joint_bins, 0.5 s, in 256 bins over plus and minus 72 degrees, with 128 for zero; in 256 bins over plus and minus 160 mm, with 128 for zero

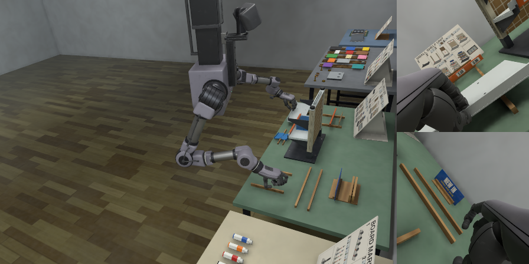R joints -32 8 132 -1 -48 -1, 351 -303 86, 27 -12 -96, 96 12 25, 30, tips 16 16 108, 24 77 110, 5 43 74, -11 40 66, -27 38 59. L joints -3 61 58 127 -43 -80, 428 650 50, 33 -9 -94, -91 25 -35, 0, tips 15 -39 123, 21 -52 126, 5 -51 125, -12 -43 56, -28 -40 51. Torso joints 432. Base. Camera 373 -1517 1095, -27 83 -49, 96 25 -10

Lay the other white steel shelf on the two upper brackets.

128 128 128 128 128 128 78 128 128 128 128 128 128 128 128 128 128 128 128 128 128 128 126 131 139 140 139 125 0 128 128 128 128 128 128 128 128 128 128 128 128 128 128 128 128 128 128 128
